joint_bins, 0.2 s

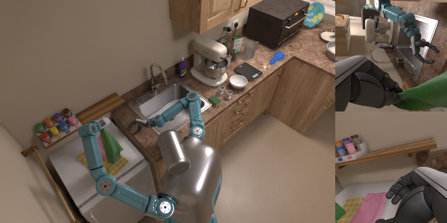R joints 104 72 -111 129 12 -39 149, 538 -206 1041, 44 73 -53, 87 -49 5, 41, tips 15 19 124, 21 75 125, 4 75 125. L joints 118 11 -63 56 109 -76 -75, 581 -24 1312, 61 -28 -75, 41 91 0, 0, tips 15 -45 125, 25 -50 126, 4 -51 126. Torso joints 291. Base. Camera -193 579 2399, 32 -58 -75, -91 -41 -6

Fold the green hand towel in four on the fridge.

128 128 128 128 128 128 128 108 128 128 128 128 128 128 128 128 128 128 128 128 128 128 128 128 0 128 128 128 128 128 128 128 128 128 128 128 128 128
